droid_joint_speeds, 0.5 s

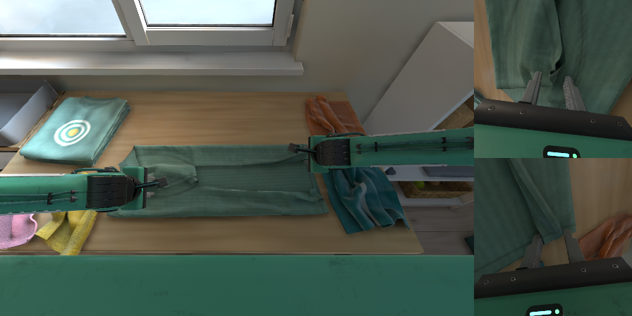R joints 87 54 -119 123 31 -61 2, 550 -251 781, 57 -1 -82, 82 0 57, 36. L joints 76 68 -112 141 26 -69 -1, 423 274 789, 50 0 -86, -86 0 -50, 36. Torso joints 576. Base. Head 0 54. Camera 127 0 1356, 58 0 -81, 0 -100 0

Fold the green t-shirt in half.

[0.07, -0.02, 0.00, -0.05, 0.32, 0.02, -0.16, 0.67, 0.07, -0.01, 0.03, -0.04, 0.32, 0.01, -0.14, 0.67, 0.000, 0.000, 0.000, 0.000, 0.00, 0.00]
